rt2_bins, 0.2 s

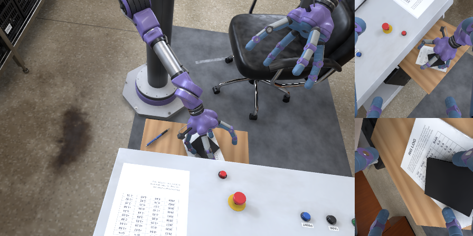R 758 -141 71, 65 17 -74, -68 55 -48, 156, tips 0 -88 179, 87 9 178, 9 87 178, -87 0 179. L 727 22 467, 28 -69 -67, -74 -60 30, 195, tips 0 110 179, 110 0 179, 0 -110 179, -110 0 179. Camera 976 -526 999, -38 30 -87, 49 87 8

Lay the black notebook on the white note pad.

0 128 128 129 128 128 128 52 128 132 128 123 124 129 124 122 129 132 128 128 128 128 128 128 128 128 0 128 128 128 128 128 128 128 128 128 128 128 128
